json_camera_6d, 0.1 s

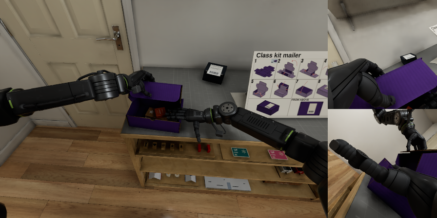R 81 77 642, -47 54 70, -87 -44 -24, 81, tips 102 1 26, 20 120 81, 4 131 84, -15 125 78, -34 102 73. L -52 -85 558, 50 37 78, -16 93 -34, 45, tips 14 -8 105, 18 -66 105, 3 -66 105, -10 -66 102, -23 -68 92. Base. Head 6 46. Camera 530, 0 -69 -72
{"right": {"position": [0.081, 0.077, 0.642], "rotation": [-0.177, 0.723, -0.668, -0.867, -0.436, -0.243], "gripper": 0.081, "thumb": [0.102, 0.001, 0.026], "index": [0.020, 0.120, 0.081], "middle": [0.004, 0.131, 0.084], "ring": [-0.015, 0.125, 0.078], "little": [-0.034, 0.102, 0.073]}, "left": {"position": [-0.052, -0.085, 0.558], "rotation": [0.854, -0.045, -0.519, -0.158, 0.927, -0.340], "gripper": 0.045, "thumb": [0.014, -0.008, 0.105], "index": [0.018, -0.066, 0.105], "middle": [0.003, -0.066, 0.105], "ring": [-0.010, -0.066, 0.102], "little": [-0.023, -0.068, 0.092]}, "base": [0.000, 0.000, 0.000], "head": [0.105, 0.803]}

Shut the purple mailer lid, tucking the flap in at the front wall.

{"right": {"position": [0.082, 0.083, 0.649], "rotation": [-0.178, 0.709, -0.682, -0.870, -0.437, -0.228], "gripper": 0.081, "thumb": [0.103, 0.000, 0.027], "index": [0.028, 0.124, 0.075], "middle": [0.004, 0.135, 0.077], "ring": [-0.015, 0.124, 0.079], "little": [-0.035, 0.104, 0.071]}, "left": {"position": [-0.049, -0.091, 0.568], "rotation": [0.868, -0.121, -0.481, -0.169, 0.840, -0.516], "gripper": 0.010, "thumb": [0.015, -0.037, 0.099], "index": [0.017, -0.050, 0.102], "middle": [0.003, -0.057, 0.103], "ring": [-0.010, -0.062, 0.101], "little": [-0.023, -0.062, 0.092]}, "base": [0.000, 0.000, 0.000], "head": [0.105, 0.803]}
